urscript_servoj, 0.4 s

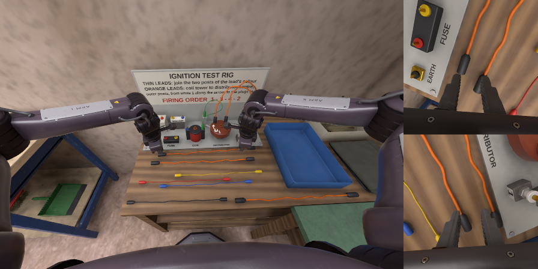R joints 101 42 -115 98 -71 -5 -108, 526 -227 106, 16 -9 -98, 95 -27 18, 28. L joints 97 38 -108 96 -72 -6 -106, 533 178 108, 18 3 -98, -95 -27 -18, 28. Torso joints 736. Base. Head -3 48. Camera 135 -5 645, 66 -4 -75, -6 -100 0
servoj([1.7703, 0.7320, -2.0049, 1.7126, -1.2322, -0.0795, -1.8932]) # right
rq_move(190) # right
servoj([1.6851, 0.6603, -1.8821, 1.6813, -1.2542, -0.1099, -1.8549]) # left
rq_move(190) # left
set_torso([0.736])
set_base([0.000, 0.000, 0.0000])
set_head([-0.0582, 0.8388])

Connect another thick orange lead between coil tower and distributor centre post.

servoj([1.7540, 0.5323, -2.1675, 1.5592, -1.3498, -0.0443, -2.0553]) # right
servoj([1.7610, 0.3514, -2.1793, 1.5038, -1.3272, 0.0367, -1.9664]) # left
set_base([0.000, 0.000, -0.0001])
